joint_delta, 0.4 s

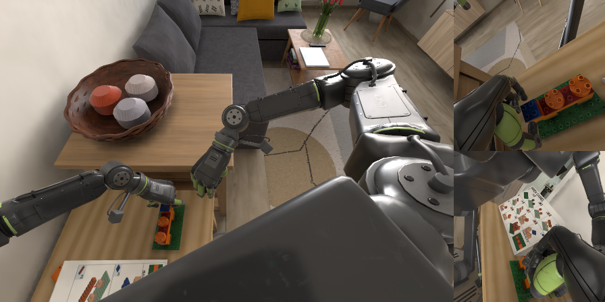R joints 75 50 -103 118 129 -49 -79, 255 -62 927, -21 26 -94, -48 81 33, 0, tips 21 44 80, 17 48 125, 6 43 74, -10 40 67, -22 39 60. L joints 65 36 -103 99 92 -52 -55, 332 88 784, -1 18 -98, 40 91 16, 26, tips 16 -18 107, 16 -74 108, 7 -44 66, -10 -42 58, -22 -41 53. Torso joints 470. Base. Head -26 58. Camera 86 -31 1424, 48 -23 -85, -44 -90 0

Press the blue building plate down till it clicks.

Rt500500500i500499500m500500500r500500500l500500500 L507519518518528489487501t500501499i500498500m500500508r500501506l500501504 B500500500
